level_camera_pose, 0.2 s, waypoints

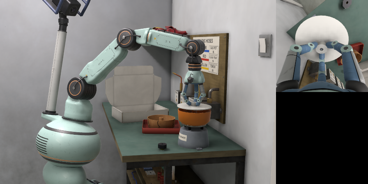R 259 277 1561, 1 100 1, -62 0 78, 26, tips 0 -22 146, 18 10 146, -18 10 146. Base. Camera 477, 0 15 99, 100 0 0
R565569640501600501438500578026t500500500i500500500m500500500 B500500500

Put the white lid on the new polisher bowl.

R565572640501600501438500578011t500515493i483490490m518489490
